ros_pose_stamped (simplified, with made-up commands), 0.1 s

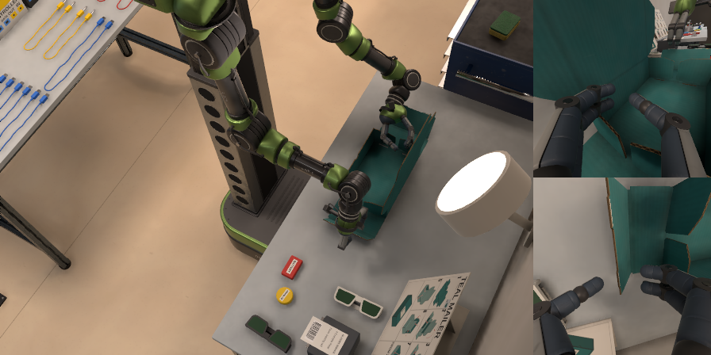R 469 -253 90, 5 20 -98, -1 98 20, 45, tips 0 -32 130, 12 30 131, -12 31 131. L 462 95 85, 61 -78 -14, -78 -58 -23, 19, tips 0 18 145, 12 -18 146, -12 -18 146. Base. Camera 821 -954 1832, -34 37 -86, 85 51 -12
right_pose: {position: {x: 0.4692, y: -0.2525, z: 0.0896}, orientation: {x: -0.003, y: 0.994, z: 0.102, w: 0.024}}
right_gripper: {position: 0.0451}
right_thumb: {thumb_x: 0.0000, thumb_y: -0.0318, thumb_z: 0.1297}
right_index: {index_x: 0.0115, index_y: 0.0302, index_z: 0.1310}
right_middle: {middle_x: -0.0115, middle_y: 0.0306, middle_z: 0.1306}
left_pose: {position: {x: 0.4621, y: 0.0947, z: 0.0853}, orientation: {x: 0.635, y: -0.408, z: 0.620, w: 0.214}}
left_gripper: {position: 0.0191}
left_thumb: {thumb_x: 0.0000, thumb_y: 0.0184, thumb_z: 0.1449}
left_index: {index_x: 0.0115, index_y: -0.0178, index_z: 0.1464}
left_middle: {middle_x: -0.0115, middle_y: -0.0178, middle_z: 0.1463}
base: {forward: 0.0000, left: 0.0000, turn_left: 0.000}

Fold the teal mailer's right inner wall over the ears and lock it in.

right_pose: {position: {x: 0.4697, y: -0.2530, z: 0.0890}, orientation: {x: -0.003, y: 0.995, z: 0.099, w: 0.025}}
right_gripper: {position: 0.0449}
right_thumb: {thumb_x: 0.0000, thumb_y: -0.0319, thumb_z: 0.1297}
right_index: {index_x: 0.0115, index_y: 0.0301, index_z: 0.1311}
right_middle: {middle_x: -0.0115, middle_y: 0.0311, middle_z: 0.1312}
left_pose: {position: {x: 0.4590, y: 0.0938, z: 0.0817}, orientation: {x: 0.632, y: -0.404, z: 0.625, w: 0.216}}
left_gripper: {position: 0.0204}
left_thumb: {thumb_x: 0.0000, thumb_y: 0.0204, thumb_z: 0.1459}
left_index: {index_x: 0.0115, index_y: -0.0182, index_z: 0.1466}
left_middle: {middle_x: -0.0115, middle_y: -0.0162, middle_z: 0.1464}
base: {forward: -0.0001, left: -0.0002, turn_left: 0.000}
